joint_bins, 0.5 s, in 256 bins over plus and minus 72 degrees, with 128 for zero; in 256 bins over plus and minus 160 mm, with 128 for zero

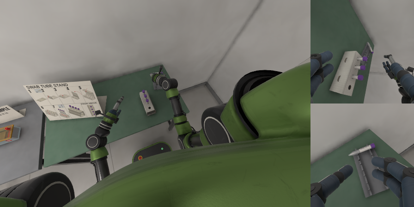R joints 4 -4 115 31 -50 91, 623 -252 174, 73 -30 -61, -47 -87 -14, 30, tips 0 -24 145, 12 23 146, -12 23 146. L joints -1 -31 131 96 -44 74, 443 75 225, 75 -48 -45, 17 -52 84, 93, tips 0 56 146, 12 -55 146, -12 -54 147. Torso joints 646. Base. Camera 90 -23 832, 42 -16 -89, -36 -93 0

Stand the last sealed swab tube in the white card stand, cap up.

130 156 95 101 120 184 59 128 128 128 128 128 128 128 128 128 128 128 128 128 128 128 187 128 128 128 128 128 128 128 128 128 128 128 128 128
